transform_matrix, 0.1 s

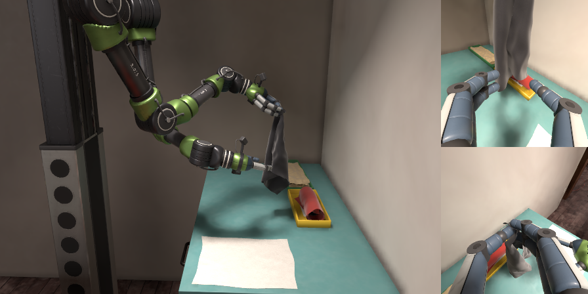R 591 114 1231, 68 -56 -47, -64 -77 0, 0, tips 0 -8 146, 12 1 146, -12 2 147. L 533 41 1049, 69 65 -32, 69 -72 0, 50, tips 0 34 145, 12 -33 147, -12 -33 147. Base. Camera 460 -1223 1491, -6 96 -28, 100 6 -1
right matrix: 0.363 -0.638 0.679 0.591 -0.300 -0.770 -0.563 0.114 0.882 0.001 -0.471 1.231; gripper: 0.000; thumb: 0.000 -0.008 0.146; index: 0.012 0.001 0.146; middle: -0.012 0.002 0.147
left matrix: 0.232 0.690 0.686 0.533 0.220 -0.724 0.654 0.041 0.948 0.000 -0.320 1.049; gripper: 0.050; thumb: 0.000 0.034 0.145; index: 0.012 -0.033 0.147; middle: -0.012 -0.033 0.147
base: 0.000 0.000 0.000

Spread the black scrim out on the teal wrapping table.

right matrix: 0.363 -0.638 0.679 0.591 -0.301 -0.770 -0.562 0.128 0.882 -0.001 -0.472 1.227; thumb: 0.000 0.017 0.131; index: 0.012 -0.016 0.137; middle: -0.012 -0.016 0.137
left matrix: 0.225 0.683 0.694 0.546 0.212 -0.730 0.650 0.050 0.951 0.001 -0.309 1.054; thumb: 0.000 0.034 0.146
